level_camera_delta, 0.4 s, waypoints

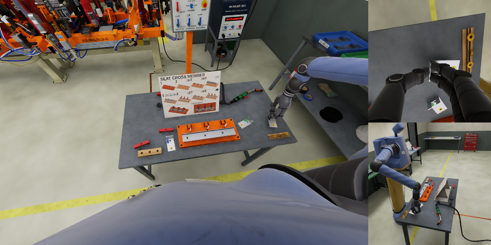R 625 780 545, -2 99 -14, -9 -14 -99, 0, tips 0 -10 175, 15 9 177, -15 10 177. Base. Head -8 58. Camera 842, -1 85 53, 100 1 0

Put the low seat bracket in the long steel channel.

R379479429503457499500t500516492i500486494m500487494 B500500500
